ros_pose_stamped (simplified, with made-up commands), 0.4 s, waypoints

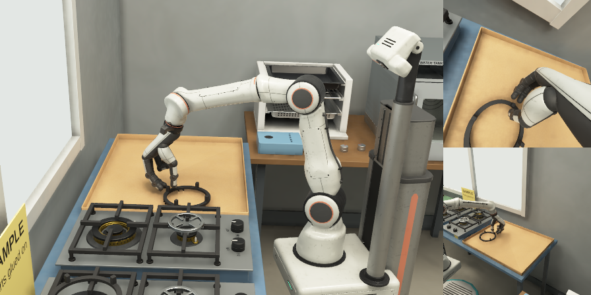R 531 -254 847, -28 20 -94, 77 -53 -34, 27, tips 21 42 176, 34 90 178, 9 90 178, -14 57 94, -30 55 85. Base. Camera 671 1443 1676, -17 -91 -38, -98 17 3
pose: {position: {x: 0.5310, y: -0.2539, z: 0.8471}, orientation: {x: -0.872, y: -0.457, z: 0.079, w: 0.156}}
gripper: {position: 0.0265}
thumb: {thumb_x: 0.0212, thumb_y: 0.0424, thumb_z: 0.1765}
index: {index_x: 0.0336, index_y: 0.0900, index_z: 0.1777}
middle: {middle_x: 0.0088, middle_y: 0.0903, middle_z: 0.1777}
ring: {ring_x: -0.0141, ring_y: 0.0571, ring_z: 0.0936}
little: {little_x: -0.0304, little_y: 0.0554, little_z: 0.0845}
base: {forward: 0.0000, left: 0.0000, turn_left: 0.000}

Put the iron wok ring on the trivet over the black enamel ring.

pose: {position: {x: 0.5309, y: -0.2514, z: 0.8282}, orientation: {x: -0.872, y: -0.457, z: 0.079, w: 0.155}}
thumb: {thumb_x: 0.0212, thumb_y: 0.0422, thumb_z: 0.1761}
index: {index_x: 0.0336, index_y: 0.0902, index_z: 0.1777}
middle: {middle_x: 0.0088, middle_y: 0.0900, middle_z: 0.1773}
ring: {ring_x: -0.0142, ring_y: 0.0571, ring_z: 0.0935}
little: {little_x: -0.0301, little_y: 0.0554, little_z: 0.0846}
